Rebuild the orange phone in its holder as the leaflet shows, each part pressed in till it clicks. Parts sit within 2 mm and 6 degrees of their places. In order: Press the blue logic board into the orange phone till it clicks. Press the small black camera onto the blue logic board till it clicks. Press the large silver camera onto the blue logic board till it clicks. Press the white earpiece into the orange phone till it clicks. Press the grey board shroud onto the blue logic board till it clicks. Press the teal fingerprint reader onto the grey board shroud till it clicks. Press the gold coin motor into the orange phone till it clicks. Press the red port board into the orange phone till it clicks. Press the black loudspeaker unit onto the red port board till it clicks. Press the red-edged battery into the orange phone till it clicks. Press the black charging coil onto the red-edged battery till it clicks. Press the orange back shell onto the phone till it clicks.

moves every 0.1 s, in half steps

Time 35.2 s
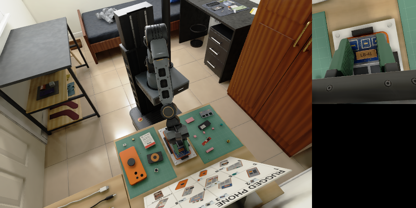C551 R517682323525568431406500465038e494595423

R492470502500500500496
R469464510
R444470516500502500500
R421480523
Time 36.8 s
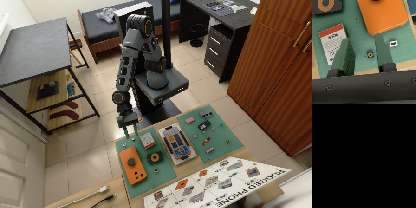C551 R458676340521566428404500473034e475589436

hold
hold
hold
R500510500500496500487
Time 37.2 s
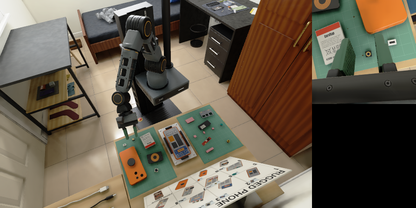C551 R457677341520566428404500473034e474589435

R500522500501492502500
R499528498
R500528500500496500500
R500522500
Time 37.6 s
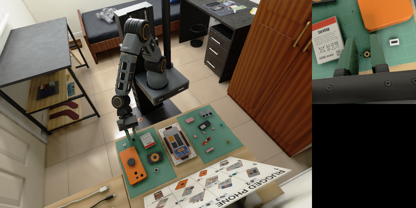C551 R457683341523566429405500469021e473591432

R498518501
R500508500
hold
hold
R500500500500500500479
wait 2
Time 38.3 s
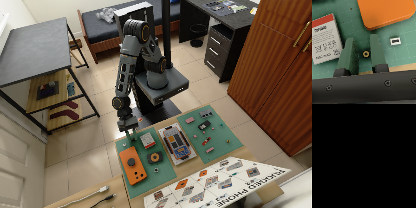C551 R457685341523566429405500469021e472592431

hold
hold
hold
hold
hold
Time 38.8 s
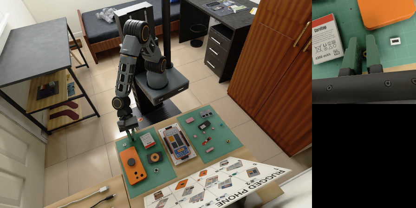C551 R457685341523566429405500469011e472592431

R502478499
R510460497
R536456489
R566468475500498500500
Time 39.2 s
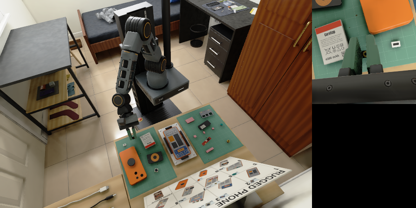C551 R460679340523566429405500469011e475590434

R588482466500496500500
R598494465500496500500
R602498466500496500500
R602500466500496500500
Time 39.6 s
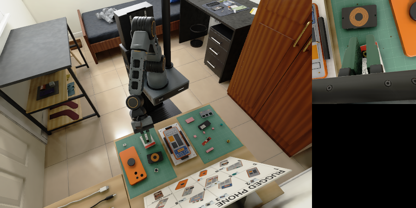C551 R480676332525567430406500467011e481590432

R600500464499496498500
R600500464499496498500
R600498464500496500500
R600500464
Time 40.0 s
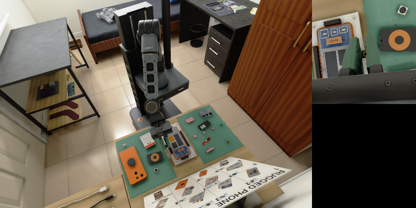C551 R501676325527567430407500464011e488592427

R590504467
R576508474499498498500
R547516483
R522520491
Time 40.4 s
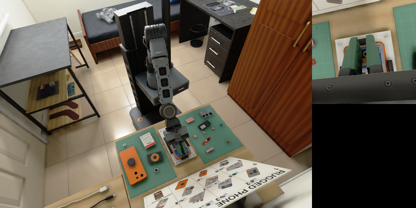C551 R516678320528567431407500463011e493595422

R505514496
hold
hold
hold
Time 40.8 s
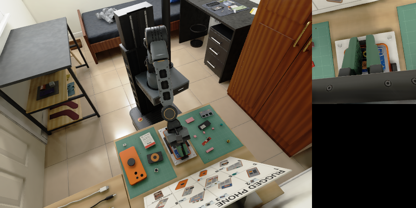C551 R518680319528566431407501463011e494596421

R501502502499500503500
hold
R500504500
R500506500
